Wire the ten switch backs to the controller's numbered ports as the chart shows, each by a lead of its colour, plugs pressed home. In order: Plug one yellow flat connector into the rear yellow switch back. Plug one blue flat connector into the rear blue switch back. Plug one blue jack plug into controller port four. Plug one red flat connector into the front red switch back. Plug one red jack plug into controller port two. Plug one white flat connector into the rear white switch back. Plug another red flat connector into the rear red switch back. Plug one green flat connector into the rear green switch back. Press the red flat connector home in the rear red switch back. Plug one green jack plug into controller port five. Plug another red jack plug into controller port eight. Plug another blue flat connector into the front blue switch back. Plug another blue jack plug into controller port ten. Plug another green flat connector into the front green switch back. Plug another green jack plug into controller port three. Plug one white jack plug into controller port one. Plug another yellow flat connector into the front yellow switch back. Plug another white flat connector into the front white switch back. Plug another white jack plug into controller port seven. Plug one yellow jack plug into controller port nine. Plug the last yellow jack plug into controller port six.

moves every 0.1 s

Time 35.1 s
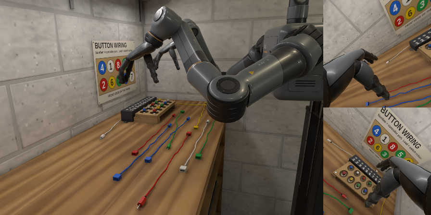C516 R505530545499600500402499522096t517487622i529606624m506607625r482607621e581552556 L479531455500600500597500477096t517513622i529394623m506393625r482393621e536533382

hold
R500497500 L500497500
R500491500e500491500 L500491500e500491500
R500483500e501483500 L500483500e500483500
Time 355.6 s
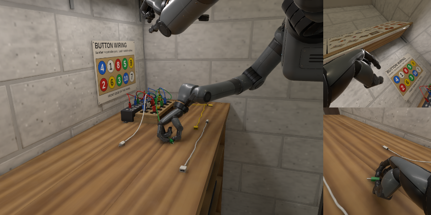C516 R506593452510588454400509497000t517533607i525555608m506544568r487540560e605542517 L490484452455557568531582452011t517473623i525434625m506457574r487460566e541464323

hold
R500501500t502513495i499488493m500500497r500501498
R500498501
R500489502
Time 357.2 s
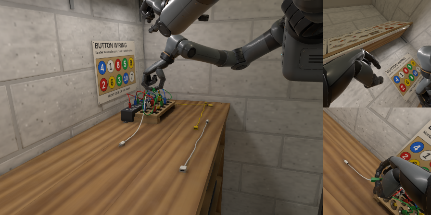C516 R488549491499600490401501514000t515534608i525555610m506545564r486543556e593520532 L490484452455557568532582452011t517473623i525434625m506457574r487460566e541464323

R475497553520508503500t503509496i499492495
R475498554521508503500t503510496i499490494e488483502
R474498553520507503500t503512495i499489493
R474499554520507502500t503513494i499488492
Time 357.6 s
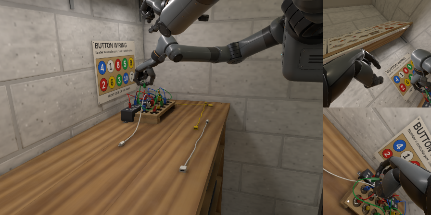C516 R476548515496598520403491524000t515534608i525555610m506545564r486543556e587513532 L490484452455557568532582452011t517473623i525434625m506457574r487460566e541464323

R474501553520508502500t504514493i499487491
R475505548518507501500
R477512541516505501500
R480521533511503501500
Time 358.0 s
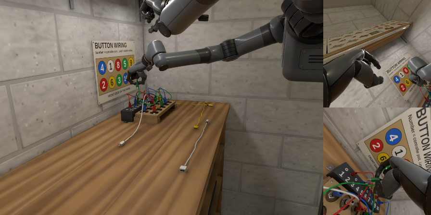C516 R467549535498591542406484529000t515534608i525555609m506545564r486543556e579509527 L490484452455557568532582452011t517473623i525434625m506457574r487460566e541464323

R482529526507502501500
R486533518
R490535511
R494532505 L501500500
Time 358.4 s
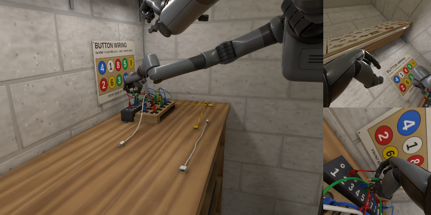C516 R460564544499588548406482530000t515534608i525555609m506545564r486543556e574512519 L490484452455557568532582452011t517473623i525434625m506457574r487460566e541464323

R496526502
R498518500
R500511499
R501506499500500500500t503510496i499490494
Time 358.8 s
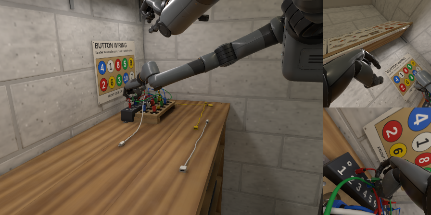C516 R460570544498588548406482530000t515534608i525555609m506545564r486543556e572514514 L490484452455557568532582452011t517473623i525434625m506457574r487460566e541464323

Rt503507497i500493496
hold
hold
R500501498507500501500
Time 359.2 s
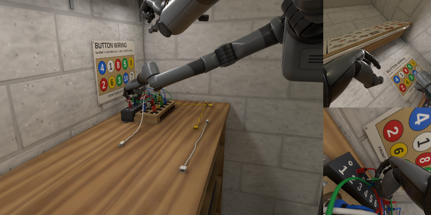C516 R460571545498587549406481530000t516534608i525555610m506545564r486543556e572514514 L490484452455557568532582452011t517473623i525434625m506457574r487460566e541464323

R500502494514501501500
R499503492517501502500t503508497i500492496
R499503492516500502500
R499503496510500501500t503509496i500491495
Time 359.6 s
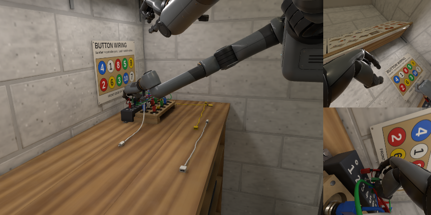C516 R459572542497574568407473525000t516534608i525555610m506545564r486543556e570517508 L490484452455557568532582452011t517473623i525434625m506457574r487460566e541464323

R499503501t503510496i499490494
R499502505t502507497i499492496
R499502506
R499503503t503508497
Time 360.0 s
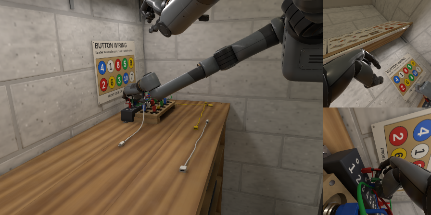C516 R459572544497573569407473525000t515534608i525555610m506545564r486543556e569517506 L490484452455557568532582452011t517473623i525434625m506457574r487460566e541464323

R500504500
R501504498i499491495
R501504496t503510496i499490494
R501504495t503511495i499489493
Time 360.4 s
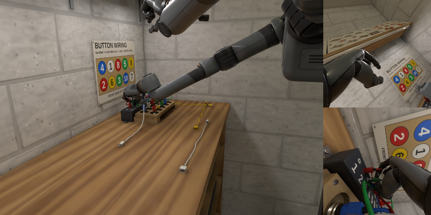C516 R459573543497573568407473525000t515534608i525555610m506545564r486543556e569517505 L490484452455557568531582452011t517473623i525434625m506457574r487460566e541464323

R501502495t503508497i499492495
R501502494t504509496i499490494
R500502492498500500500t504510495i499489493
R500502492493499501500t504512494i499488492e503498510
